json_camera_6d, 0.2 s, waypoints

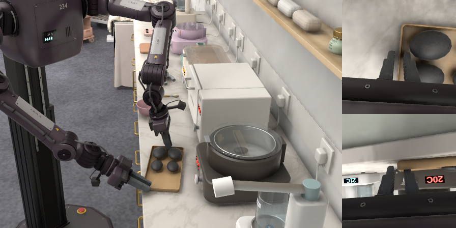R -78 229 1406, 85 49 17, 9 -45 89, 15. L -9 114 1631, 25 87 43, -8 46 -88, 15. Camera 865, 1 -89 -45
{"right": {"position": [-0.078, 0.229, 1.406], "rotation": [-0.512, 0.744, 0.430, 0.087, -0.453, 0.887], "gripper": 0.015}, "left": {"position": [-0.009, 0.114, 1.631], "rotation": [0.965, -0.182, -0.186, -0.084, 0.458, -0.885], "gripper": 0.015}}

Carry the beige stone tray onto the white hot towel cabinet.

{"right": {"position": [-0.078, 0.229, 1.406], "rotation": [-0.510, 0.745, 0.430, 0.087, -0.452, 0.888], "gripper": 0.000}, "left": {"position": [-0.010, 0.115, 1.629], "rotation": [0.965, -0.183, -0.186, -0.084, 0.457, -0.885], "gripper": 0.000}}
